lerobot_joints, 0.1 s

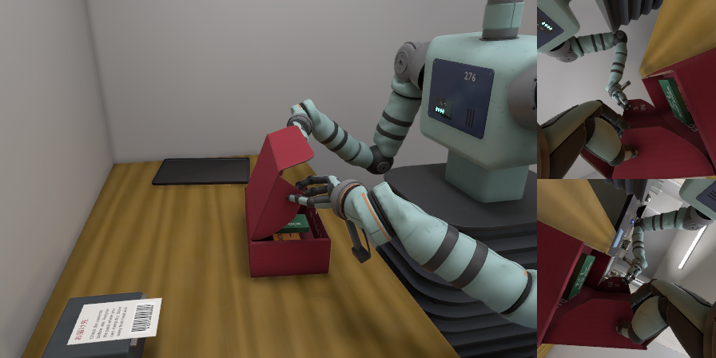R joints 8 12 4 125 100 -82 -90, 434 -123 167, 85 41 -33, -37 91 19, 3, tips 8 27 103, 17 40 103, 3 46 102. L joints 18 37 -18 117 110 -53 -104, 445 80 164, 76 -56 -32, 53 83 -19, 5, tips 6 -24 104, 17 -40 104, 4 -43 102. Torso joints 290. Base. Camera 620 701 481, -18 -90 -40, -98 19 0
{"right_j1.pos": 7.6, "right_j2.pos": 12.4, "right_j3.pos": 4.3, "right_j4.pos": 125.0, "right_j5.pos": 99.7, "right_j6.pos": -82.1, "right_j7.pos": -90.0, "right_grip.pos": 4, "right_thumb_x.pos": 7.7, "right_thumb_y.pos": 26.8, "right_thumb_z.pos": 103.2, "right_index_x.pos": 17.2, "right_index_y.pos": 39.8, "right_index_z.pos": 103.4, "right_middle_x.pos": 3.4, "right_middle_y.pos": 45.8, "right_middle_z.pos": 101.9, "left_j1.pos": 18.3, "left_j2.pos": 37.4, "left_j3.pos": -17.9, "left_j4.pos": 117.0, "left_j5.pos": 110.1, "left_j6.pos": -53.5, "left_j7.pos": -103.7, "left_grip.pos": 7, "left_thumb_x.pos": 6.5, "left_thumb_y.pos": -23.7, "left_thumb_z.pos": 103.7, "left_index_x.pos": 17.4, "left_index_y.pos": -40.3, "left_index_z.pos": 104.2, "left_middle_x.pos": 3.6, "left_middle_y.pos": -42.9, "left_middle_z.pos": 101.9, "t1.pos": 290.2, "forward.pos": 0.0, "left.pos": 0.0, "turn_left.pos": 0.0}

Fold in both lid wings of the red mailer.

{"right_j1.pos": 2.7, "right_j2.pos": 12.8, "right_j3.pos": 1.9, "right_j4.pos": 123.7, "right_j5.pos": 103.1, "right_j6.pos": -78.4, "right_j7.pos": -101.9, "right_grip.pos": 0, "right_thumb_x.pos": 15.7, "right_thumb_y.pos": 52.5, "right_thumb_z.pos": 93.3, "right_index_x.pos": 16.3, "right_index_y.pos": 28.8, "right_index_z.pos": 97.9, "right_middle_x.pos": 3.4, "right_middle_y.pos": 45.7, "right_middle_z.pos": 102.0, "left_j1.pos": 13.5, "left_j2.pos": 34.2, "left_j3.pos": -17.6, "left_j4.pos": 115.7, "left_j5.pos": 114.0, "left_j6.pos": -56.0, "left_j7.pos": -115.0, "left_grip.pos": 0, "left_thumb_x.pos": 16.3, "left_thumb_y.pos": -52.4, "left_thumb_z.pos": 92.9, "left_index_x.pos": 16.3, "left_index_y.pos": -28.0, "left_index_z.pos": 98.1, "left_middle_x.pos": 3.6, "left_middle_y.pos": -42.9, "left_middle_z.pos": 101.9, "t1.pos": 289.9, "forward.pos": 0.0, "left.pos": 0.0, "turn_left.pos": 0.0}
